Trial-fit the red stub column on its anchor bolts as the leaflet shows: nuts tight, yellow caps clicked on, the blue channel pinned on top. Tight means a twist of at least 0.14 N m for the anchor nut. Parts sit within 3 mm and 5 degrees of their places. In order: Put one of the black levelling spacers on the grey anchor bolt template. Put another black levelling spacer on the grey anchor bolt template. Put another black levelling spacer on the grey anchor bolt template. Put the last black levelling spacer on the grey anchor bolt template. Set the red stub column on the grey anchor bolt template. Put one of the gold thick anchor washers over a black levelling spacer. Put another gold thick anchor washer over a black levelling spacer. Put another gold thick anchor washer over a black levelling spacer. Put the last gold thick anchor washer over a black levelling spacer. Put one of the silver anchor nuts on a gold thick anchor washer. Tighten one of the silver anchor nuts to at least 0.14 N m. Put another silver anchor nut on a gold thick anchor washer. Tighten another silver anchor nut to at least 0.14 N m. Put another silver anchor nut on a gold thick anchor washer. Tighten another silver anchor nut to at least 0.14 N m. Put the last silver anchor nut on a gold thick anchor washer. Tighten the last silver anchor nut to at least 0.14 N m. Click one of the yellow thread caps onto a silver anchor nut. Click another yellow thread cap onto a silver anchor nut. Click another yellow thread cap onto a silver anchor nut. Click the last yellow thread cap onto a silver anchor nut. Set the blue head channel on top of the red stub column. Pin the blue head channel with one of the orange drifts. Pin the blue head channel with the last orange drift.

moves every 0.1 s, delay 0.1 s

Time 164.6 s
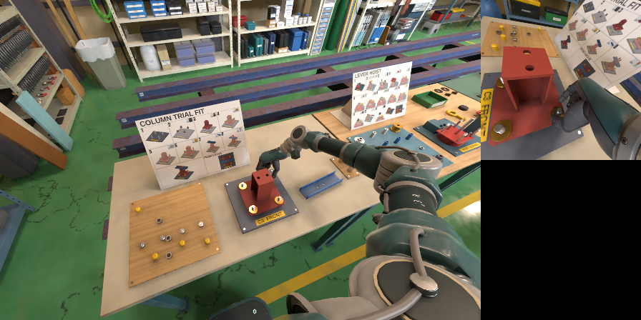C549 R526658364490594468404500529018t518524624i515570625m506543574r490540566l478539560e588580308 E480549

R501499498t497499500
hold
R500499497t498499500
R505499489
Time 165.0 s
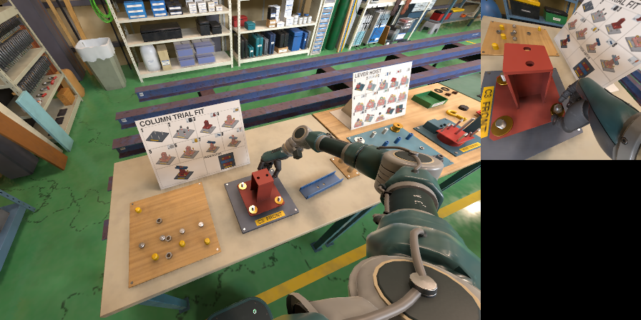C549 R526658364490594468404500529018t516524624i515570625m506543574r490540566l478539560e588580308 E480549

R510499483
R508499491
R502499504
R501499511
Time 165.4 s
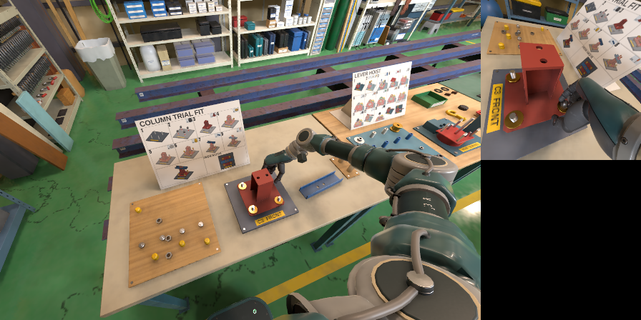C549 R529658361490594468404500529019t515524624i515573626m506543574r490540566l478539560e592579305 E480549

R504499513i500497499
R510499511500501500500
R509499508i500494499
R490499507i500492499
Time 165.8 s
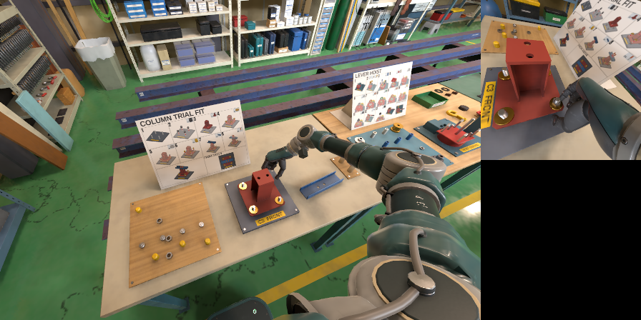C549 R532658365489594467405499530020t515524624i515575625m506543574r490540566l478539560e589580307 E480549

R469499507e480503514
R473499500i500498500
R489499491i500501500
R498500485i500502501
